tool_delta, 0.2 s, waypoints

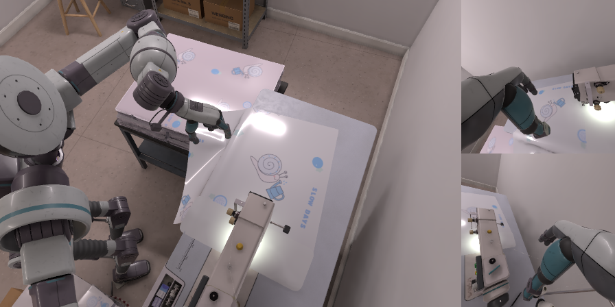R -43 805 -13, 0 100 0, 94 -1 34, 119, tips 21 -14 152, 30 130 154, 6 130 155. L -79 909 562, 15 99 -6, -99 15 -8, 57, tips 22 -4 153, 22 -108 155, 8 -55 93. Camera 1303, -2 88 48, 100 2 0

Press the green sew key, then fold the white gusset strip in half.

R500501500 L538519528508509517486t500489500i500510500m500500500
